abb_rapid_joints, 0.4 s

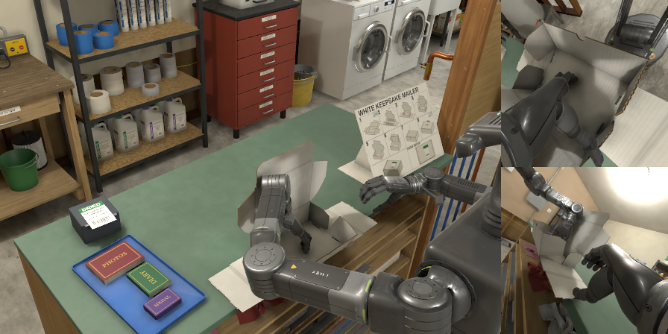R joints 4 60 -9 97 143 -49 -88, 442 -275 921, 37 63 -68, 34 59 73, 53, tips 15 12 124, 21 81 125, 4 81 125, -12 81 121, -27 83 109. L joints 80 20 -79 74 89 -87 -66, 510 75 894, 20 35 -92, 43 81 40, 96, tips 15 37 106, 21 -130 107, 4 -130 108, -13 -131 104, -31 -125 83. Torso joints 289. Base. Camera -196 867 1869, 61 -58 -54, -68 -73 1
T_ROB_R: MoveAbsJ [4.3,59.5,-8.8,97.2,142.6,-48.9,-87.7], vmax, fine, tool0;
T_ROB_R: g_MoveTo 53.3;
T_ROB_R: Set_thumb [14.7,12.4,124.4];
T_ROB_R: Set_index [21.2,80.9,125.3];
T_ROB_R: Set_middle [4.1,80.6,125.3];
T_ROB_R: Set_ring [-12.2,80.9,121.4];
T_ROB_R: Set_little [-27.3,83.1,109.3];
T_ROB_L: MoveAbsJ [80.0,19.7,-79.1,73.7,88.9,-86.7,-65.6], vmax, fine, tool0;
T_ROB_L: g_MoveTo 96.0;
T_ROB_L: Set_thumb [14.8,36.5,105.8];
T_ROB_L: Set_index [20.8,-129.9,106.7];
T_ROB_L: Set_middle [3.8,-130.1,107.9];
T_ROB_L: Set_ring [-12.6,-130.8,104.3];
T_ROB_L: Set_little [-30.7,-125.2,83.2];
Set_torso [288.9];
Set_base [0.0,0.0,0.0];

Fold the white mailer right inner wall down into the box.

T_ROB_R: MoveAbsJ [3.1,51.7,-8.2,92.3,136.9,-52.5,-90.8], vmax, fine, tool0;
T_ROB_R: g_MoveTo 53.4;
T_ROB_R: Set_thumb [14.9,12.4,124.3];
T_ROB_R: Set_index [21.2,81.1,125.3];
T_ROB_R: Set_ring [-12.2,81.1,121.4];
T_ROB_R: Set_little [-27.3,82.8,109.3];
T_ROB_L: MoveAbsJ [79.8,19.3,-80.2,73.4,87.9,-86.9,-65.5], vmax, fine, tool0;
T_ROB_L: g_MoveTo 95.8;
T_ROB_L: Set_thumb [14.4,34.5,107.4];
T_ROB_L: Set_index [20.6,-130.3,107.4];
T_ROB_L: Set_middle [4.6,-129.6,109.7];
T_ROB_L: Set_ring [-12.5,-130.8,104.3];
Set_base [-0.1,0.0,0.0];
